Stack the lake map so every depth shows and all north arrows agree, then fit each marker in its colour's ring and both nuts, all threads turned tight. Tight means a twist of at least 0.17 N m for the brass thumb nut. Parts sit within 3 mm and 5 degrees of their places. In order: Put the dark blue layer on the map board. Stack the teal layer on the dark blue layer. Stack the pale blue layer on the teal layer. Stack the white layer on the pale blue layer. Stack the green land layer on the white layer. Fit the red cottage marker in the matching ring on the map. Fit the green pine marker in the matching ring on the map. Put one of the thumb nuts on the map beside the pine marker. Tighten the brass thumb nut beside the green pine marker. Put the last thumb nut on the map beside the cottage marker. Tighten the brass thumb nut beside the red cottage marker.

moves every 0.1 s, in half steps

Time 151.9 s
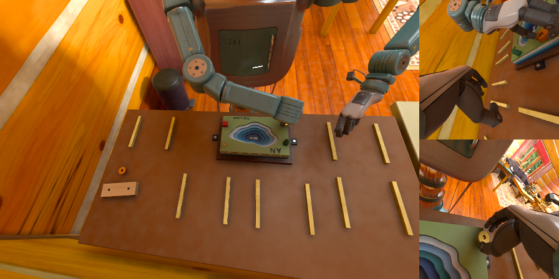C562 R558662350500600500565500576035t514524623i524574625m507575625e483606361 L597647325506589454578524558028t516483607i516424607m506457574e659587410

Rt504486502
Rt500500501
Rt498505500
Rt498506499
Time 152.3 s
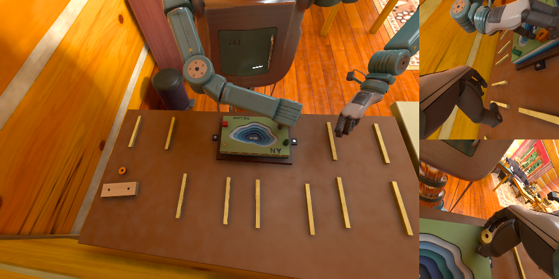C562 R558664350500600500566500575044t516516625i524574625m507575625e483607361 L597647325506589454578524557028t516483607i516424607m506457574e659587410

R502498501
Rt499502500
hold
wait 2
R498500501t500506500i500495500m500494500
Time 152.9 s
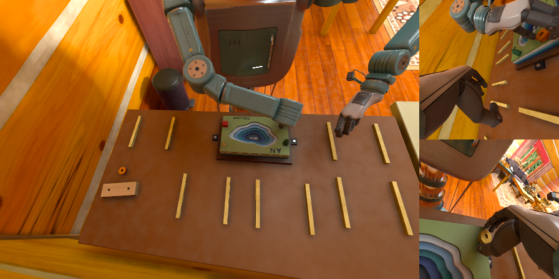C562 R558664350500600500566500575041t515519625i524574625m507575625e483607361 L597647325506589454578524558028t516483607i516424607m506457574e659587410

R496500501t500511500i500489500m500489500
Rt500506499i500498500m500497499
Rt501517495i499493498m499493497
Rt503528490i498489496m499489495
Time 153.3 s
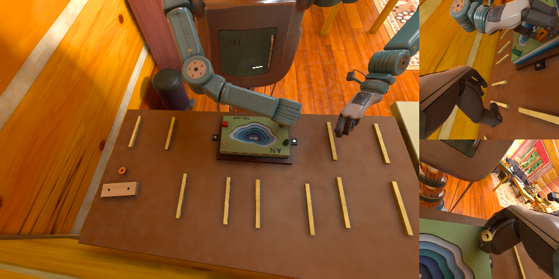C562 R557664350500600500566500575026t515527624i524568625m507568624e482607361 L596647325506589455578524557028t516483607i516424607m506457574e659587410

R502498501501506498500t504535485i498484495m499484494
R502498501498536499500m499484493
R502498501498568499500t504535484i498484495m499482493
R502498501500584500500e421494488
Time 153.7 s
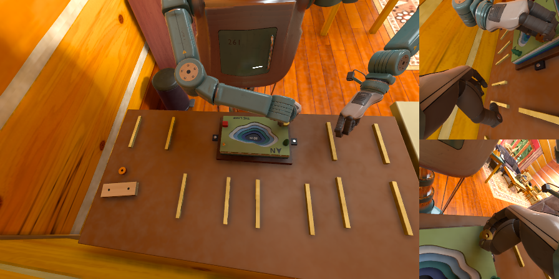C562 R557664350499600499582501557021t516530623i524565624m506566624e474608360 L596647325506589454578524557028t516483607i516424607m506457574e659587410

R502498501501588498500t503533486i498485495m500483493
R502500501501588498500t502530488i498486496m500485494e446510502
R502500501501588498500t501528489i498488496m500486494e464536513
R500500500502590501500t501526490i498489497m499487495
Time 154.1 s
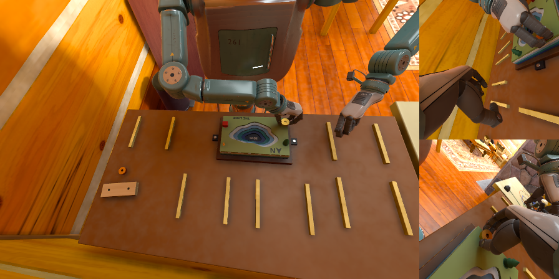C562 R557664350500600499600500497022t515529624i524565624m506567624e463610360 L597647325506589454578524558028t516483607i516424607m506457574e659586410

R501500498500590500500t502524491i498491497m499488495
R501500496500590500500t503522492
R501498496500590500500t503522493m500488496
R499498496500590500500t503521493
